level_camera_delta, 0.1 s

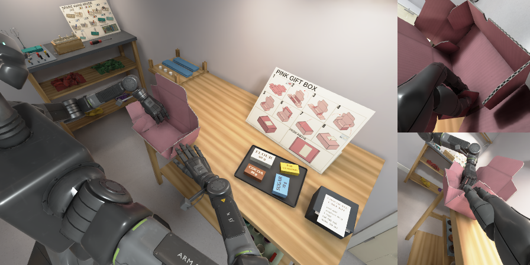R -39 650 417, -21 88 42, -43 -47 77, 30, tips 55 104 74, 27 143 97, 4 154 101, -17 142 101, -40 123 85. L -210 670 730, 16 97 17, -74 1 67, 0, tips 15 -38 123, 20 -51 126, 5 -49 124, -12 -44 120, -28 -88 110. Base. Camera 1530, 0 72 70, 100 0 0

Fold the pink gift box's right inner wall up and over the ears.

R498498502499499501501i500500500m500502498r500503496l500500500 L500508498499501501501t498470486i498524487m500501500r500500500l500499500 B500500500
